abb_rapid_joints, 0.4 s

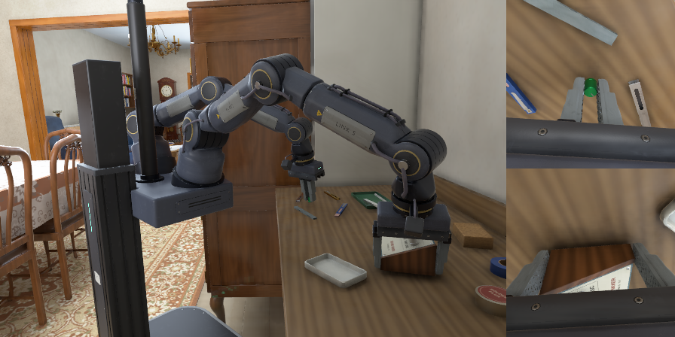R joints 97 50 17 47 1 71 -120, 117 -782 24, 24 13 -96, -48 88 0, 94. L joints -69 89 -8 44 -13 61 72, 348 -370 30, 21 -1 -98, 1 100 0, 14. Torso joints 515. Camera -481 -1025 324, 66 73 -18, 74 -67 -4
T_ROB_R: MoveAbsJ [97.1,50.0,16.5,46.9,1.3,70.6,-119.7], vmax, fine, tool0;
T_ROB_R: g_MoveTo 93.8;
T_ROB_L: MoveAbsJ [-68.9,89.0,-7.7,43.6,-12.8,60.8,72.5], vmax, fine, tool0;
T_ROB_L: g_MoveTo 13.9;
Set_torso [515.3];

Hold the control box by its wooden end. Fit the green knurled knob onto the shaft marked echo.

T_ROB_R: MoveAbsJ [100.6,40.2,19.1,68.7,2.4,57.8,-115.8], vmax, fine, tool0;
T_ROB_R: g_MoveTo 79.9;
T_ROB_L: MoveAbsJ [-68.7,81.0,-2.3,52.1,-16.1,52.6,52.4], vmax, fine, tool0;
T_ROB_L: g_MoveTo 0.4;
